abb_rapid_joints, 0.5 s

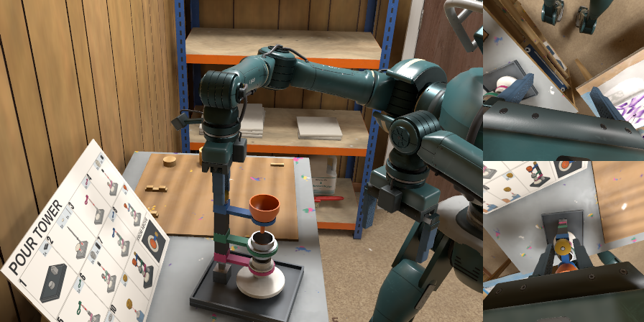R joints 105 40 -93 75 -81 100 83, 545 -255 229, 0 0 -100, -73 -68 0, 37. L joints 98 18 -82 109 -79 97 -87, 352 6 198, 0 0 -100, 0 100 0, 110. Torso joints 395. Base. Camera 1010 422 754, -53 -70 -49, -80 60 1
T_ROB_R: MoveAbsJ [105.1,39.5,-93.0,74.7,-80.6,99.5,82.7], vmax, fine, tool0;
T_ROB_R: g_MoveTo 36.5;
T_ROB_L: MoveAbsJ [98.4,17.7,-82.4,109.4,-79.0,96.8,-87.1], vmax, fine, tool0;
T_ROB_L: g_MoveTo 110.0;
Set_torso [394.7];
Set_base [0.0,0.0,0.0];

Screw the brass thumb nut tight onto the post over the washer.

T_ROB_R: MoveAbsJ [103.8,39.8,-90.7,74.9,-81.9,100.3,15.3], vmax, fine, tool0;
